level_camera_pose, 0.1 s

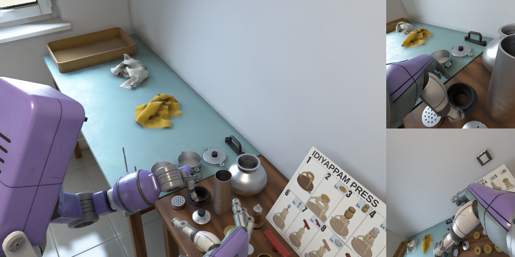R 21 542 423, -36 23 90, 93 5 36, 96, tips 15 -12 123, 21 106 124, 4 106 125, -13 107 122. L -6 970 871, 36 93 5, 9 2 -100, 53, tips 15 -1 124, 16 -93 125, 6 -44 75, -10 -40 66. Camera 1855, -1 63 78, 100 1 0
R505635356464523590593505536096t500500500i500500500m500500500r500500500 L498743468536593505509502400053t500500500i500500500m500500500r500500500

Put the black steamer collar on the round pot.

L501746468536593505510502400053
